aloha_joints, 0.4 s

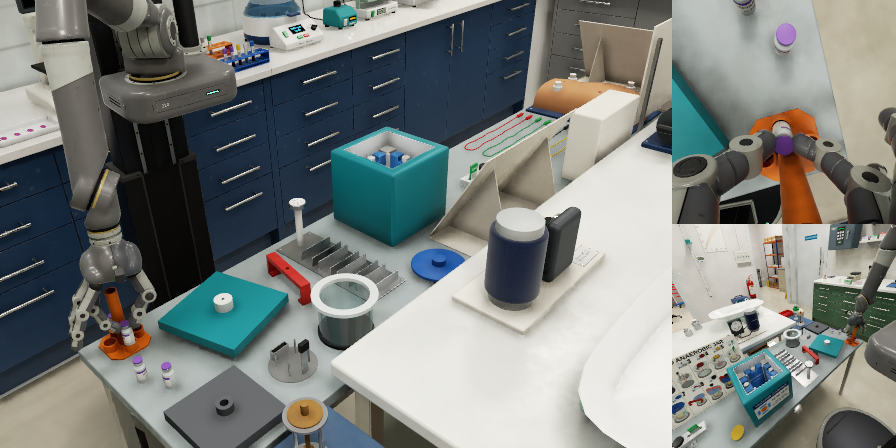R joints 44 54 4 113 -19 3 78, 460 -321 75, 16 -9 -98, -21 -98 5, 12, tips 0 -19 175, 30 95 177, 0 16 177, -30 95 176. Torso joints 918. Camera 1503 -563 868, -68 52 -52, 62 78 -4
[0.762, 0.939, 0.072, 1.976, -0.337, 0.059, 1.356, 0.08, 0.000, -0.019, 0.175, 0.030, 0.095, 0.177, 0.000, 0.016, 0.177, -0.030, 0.095, 0.176, 0.918]

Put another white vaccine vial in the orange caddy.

[0.754, 0.967, 0.063, 1.963, -0.328, 0.039, 1.360, 0.00, 0.000, -0.007, 0.170, 0.030, 0.094, 0.177, 0.000, -0.002, 0.169, -0.030, 0.094, 0.176, 0.918]
